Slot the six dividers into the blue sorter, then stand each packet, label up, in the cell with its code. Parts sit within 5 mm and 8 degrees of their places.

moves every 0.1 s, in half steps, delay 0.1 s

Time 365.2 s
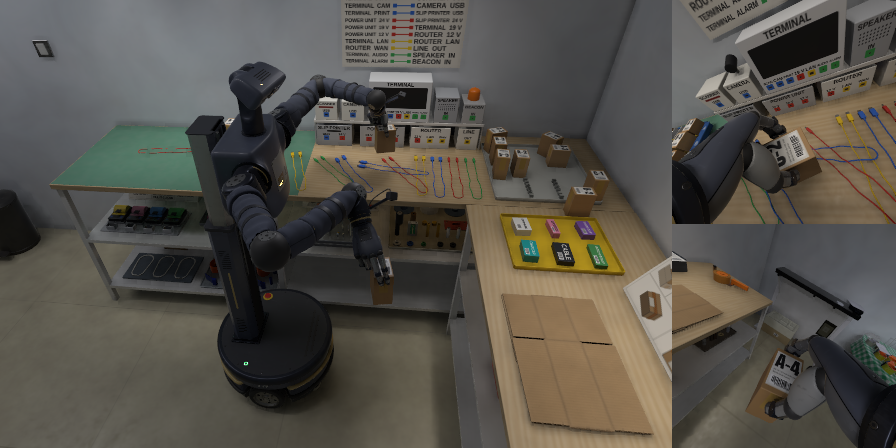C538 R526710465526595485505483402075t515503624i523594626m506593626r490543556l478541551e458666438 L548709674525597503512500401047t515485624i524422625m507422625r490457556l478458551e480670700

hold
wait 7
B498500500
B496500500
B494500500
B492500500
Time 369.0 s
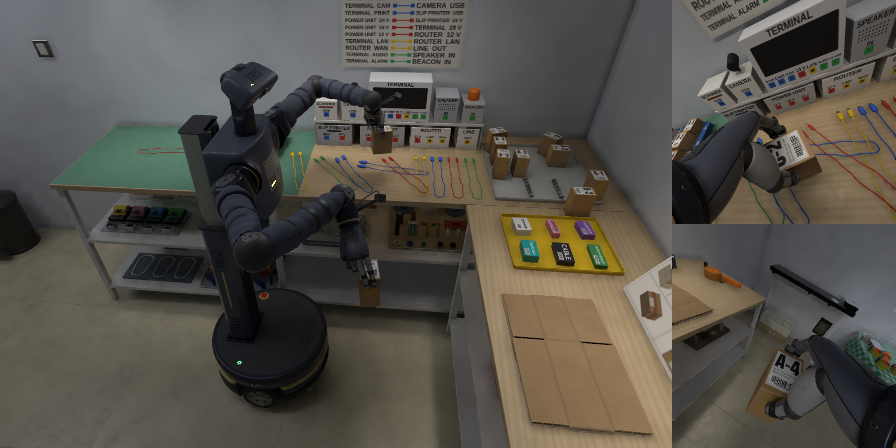C538 R517710463526595484503483402075t515503624i523594626m506593626r490543556l478541551e448666438 L545709672526597502510500400047t515485624i524422625m507422625r490457556l478458551e477670699

B494500499
B483500501
B470500505
B455499514
B440498526
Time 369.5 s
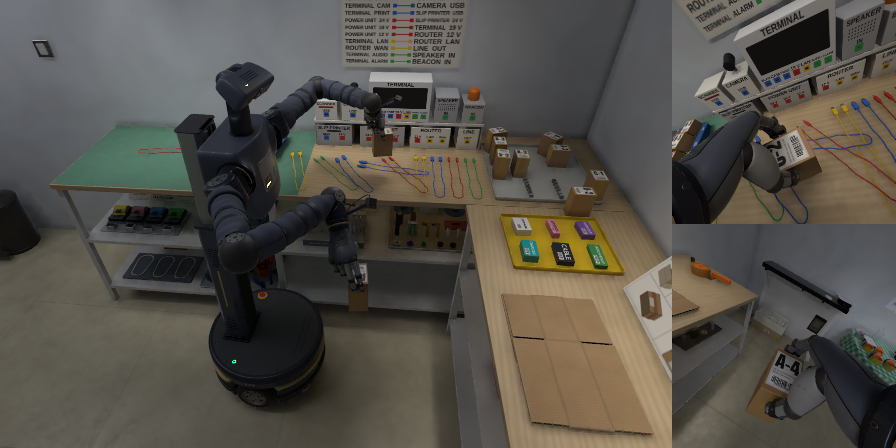C538 R504710458525595483497483402075t515503624i523594626m506593626r490543556l478541551e433666438 L543710665525597501504500400047t516485624i524422625m507422625r490457556l478458551e476670697

L490496506 B427497537
R490492511 B421496540
B428498517
R479488504 L482492501 B434499504
Lt501474494 B440500502
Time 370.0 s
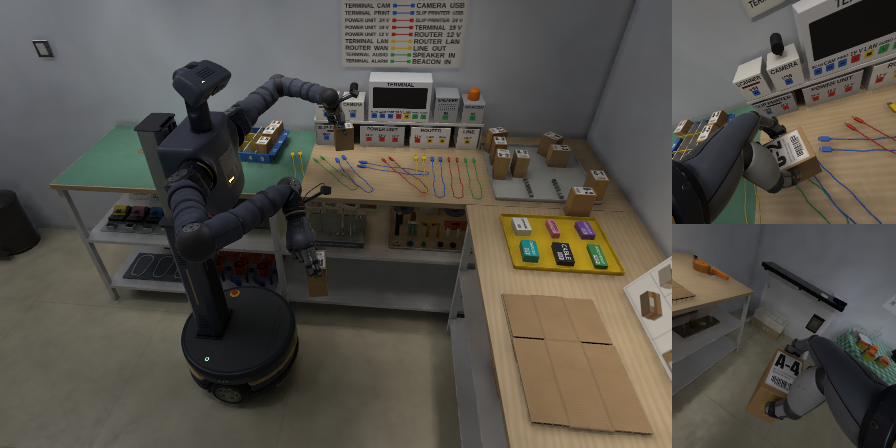C538 R470707472527595483503482402075t515503624i523594626m506592626r490543556l478541551e405666445 L497708681527596501510498401047t516485624i524422625m506422625r490457556l478458551e432670707

B445499512
B446498531
R496490516 L494502520 B454498532
B465499529
hold
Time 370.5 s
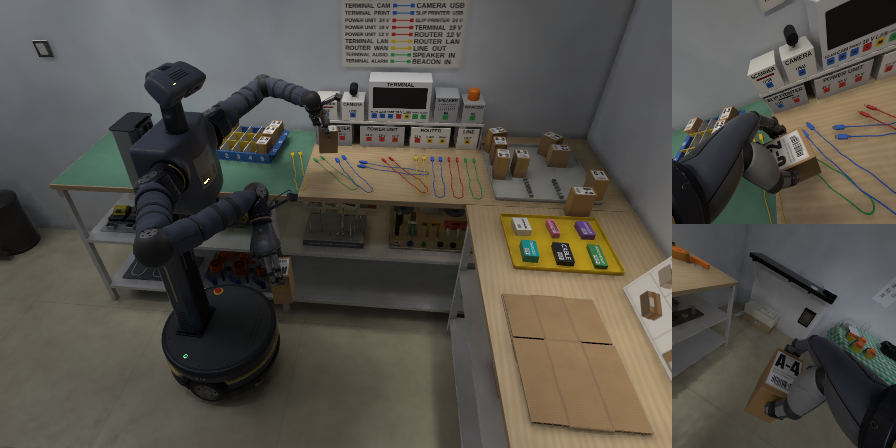C538 R453709471526595483502482402075t515503624i523594626m506592626r490543556l478541551e382666447 L482710680525597502508500400047t515485624i524422625m507422625r490457556l478458551e413670709

B490500524
Rt500526498i501491501m499486498 B496500527
B498500533
B499500540
R488488512 B499500547
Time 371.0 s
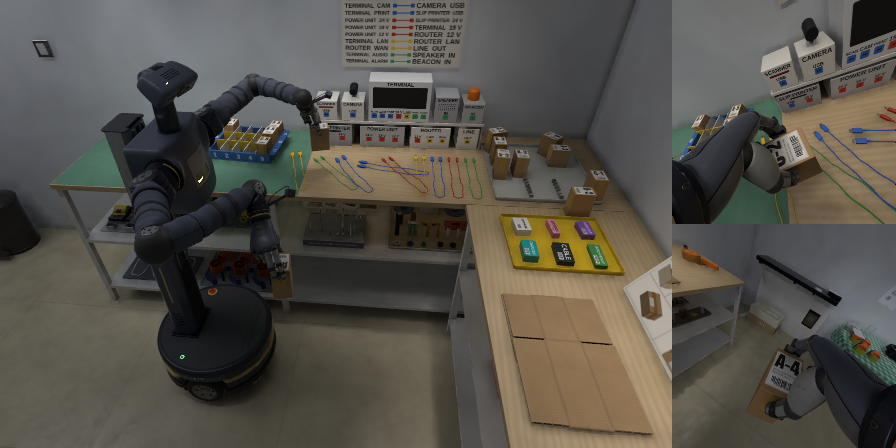C538 R458711476526595485507483402075t515503624i524594626m506592625r490543556l478541551e388666450 L477710686525597504514500401047t515485624i524422625m506422625r490457556l478458551e406670712

R484490508 L481494507 B498501555
B497501564
B500501564
B503501560
B504501562
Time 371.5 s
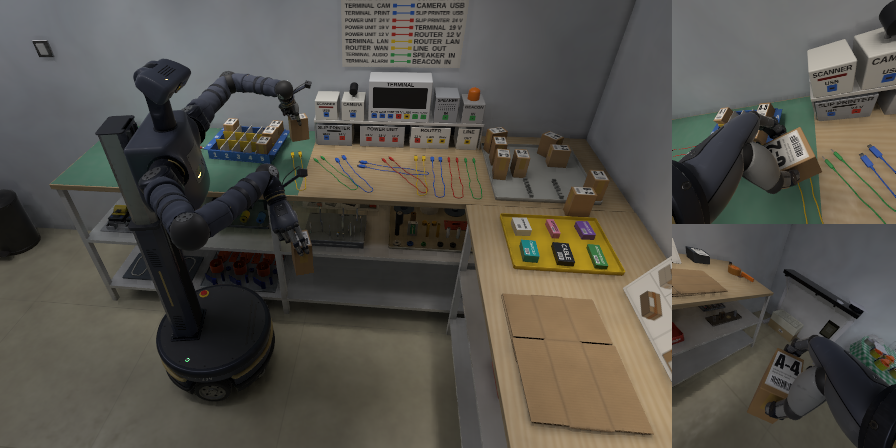C538 R474709501529595491527483405075t514503624i524594626m506592625r490543556l478541551e413666461 L449709711524597508533500406047t515485624i524422625m506422625r490457556l478458551e377670721

B504500566
B503500570
B501500574
L497498502 B500500578
R501498502 B500500581
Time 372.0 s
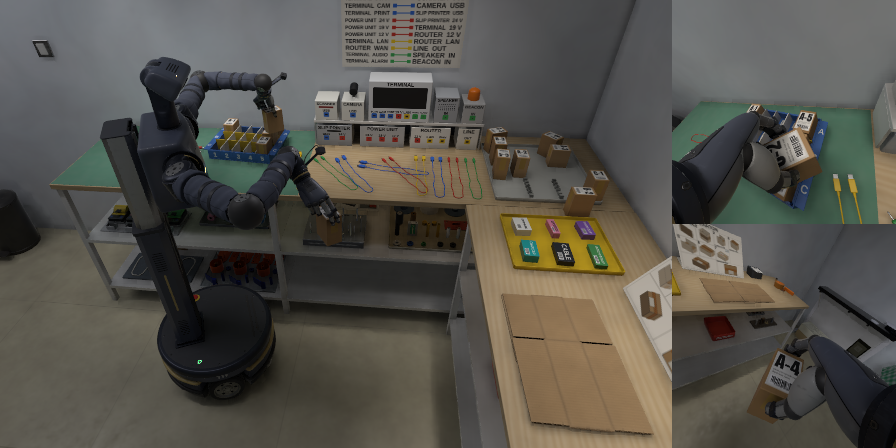C538 R492710538530595499550483415075t514503624i524594626m506592625r490543556l478541551e444666483 L414709734521597514557500418047t515485624i524422625m506422625r490457556l478458551e341670725

B500500584
L497498499 B499500586
B499500586
B499500586
Rt502526499i499491501m500486499 B499500586
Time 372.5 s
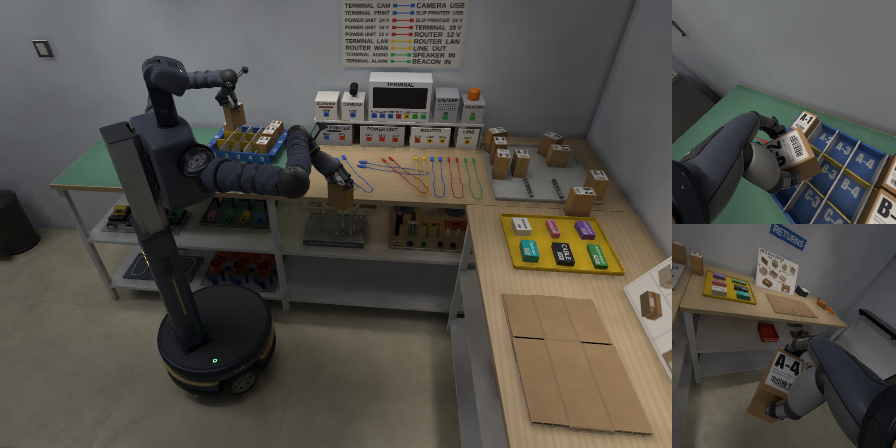C538 R499710586529595508574483435075t514503624i524594626m506592625r490543556l478541551e470666518 L364709747516597520580500440047t515485624i524422625m506422625r490457556l478458551e297670716

B499500586
B500500584
B500500581
B499500578
B499500574
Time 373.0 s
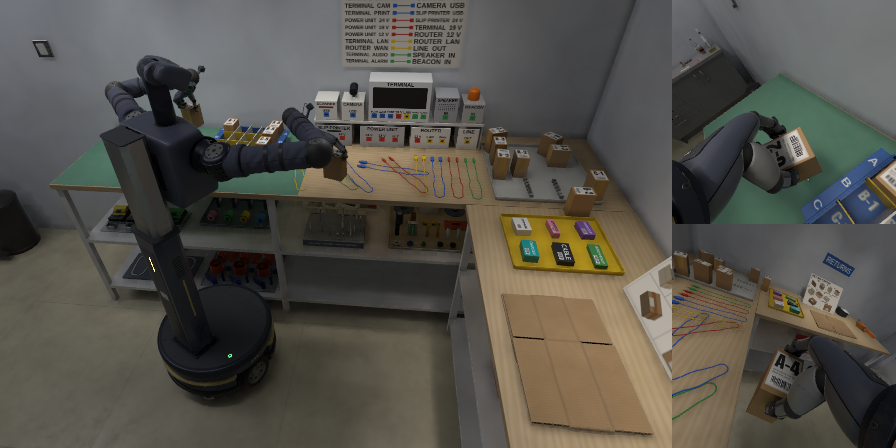C538 R492710632526595516590483461075t515503625i523594626m506592625r490543556l478541551e484666559 L314710745509597524594500466047t515485624i524422625m506422625r490457556l478458551e260670695

L501498497 B499500571
B500500566
B500501561
B500501555
R501500497 L502498499 B499501549
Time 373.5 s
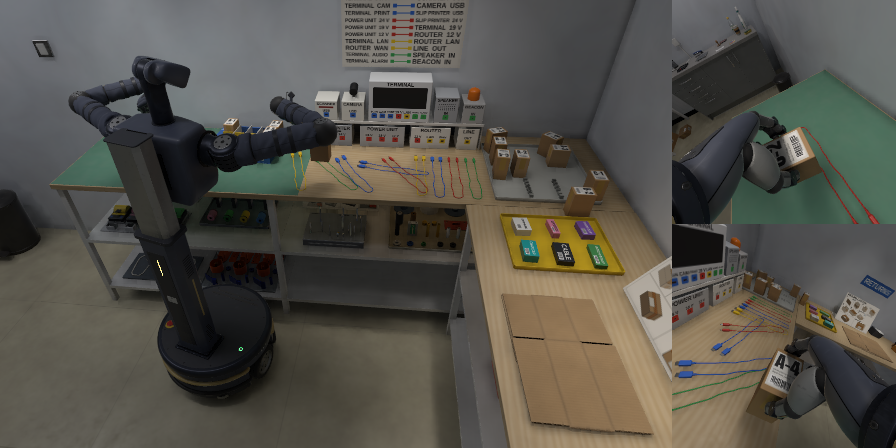C538 R476710665521595522597483483075t515503625i523594626m506592625r490543556l478541551e486666592 L277710733503597525599500490047t515485624i524422625m506422625r490457556l478458551e236670671

B499501543
Lt503475495i498513498m500512497 B499501536
R501498497 L502498499 B500501529
L503498501 B500501522
B500501515
